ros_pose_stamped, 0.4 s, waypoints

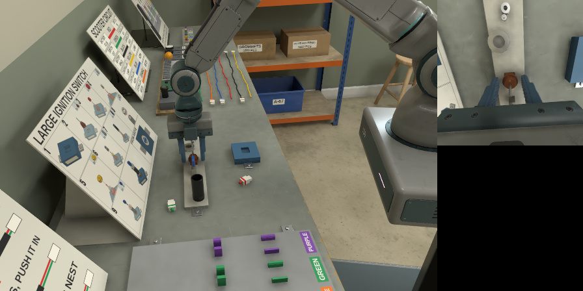R 611 1 31, 0 0 -100, -97 -25 0, 40. Base. Camera 404 759 567, 15 -83 -54, -99 -15 -4
pose: {position: {x: 0.6109, y: 0.0006, z: 0.0305}, orientation: {x: 0.789, y: -0.614, z: 0.000, w: 0.002}}
gripper: {position: 0.0400}
base: {forward: 0.0000, left: 0.0000, turn_left: 0.000}

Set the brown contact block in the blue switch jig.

pose: {position: {x: 0.6109, y: 0.0007, z: 0.0309}, orientation: {x: 0.789, y: -0.614, z: -0.001, w: 0.000}}
gripper: {position: 0.0000}
